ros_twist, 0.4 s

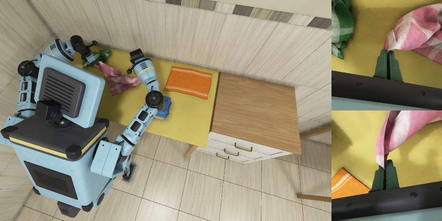R 656 -182 927, 11 -1 -99, 36 93 3, 2. L 642 168 968, 22 0 -98, -61 -78 -13, 2. Base. Camera 35 -528 1787, 41 12 -90, 27 -96 -1

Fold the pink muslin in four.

right_twist: {linear: {x: 0.010, y: -0.001, z: -0.031}, angular: {x: 0.01, y: 0.04, z: -0.14}}
right_gripper: {position: 0.005}
left_twist: {linear: {x: 0.007, y: -0.004, z: -0.022}, angular: {x: -0.01, y: 0.04, z: 0.10}}
left_gripper: {position: 0.002}
cmd_vel: {linear: {x: 0.000, y: 0.000}, angular: {z: 0.000}}
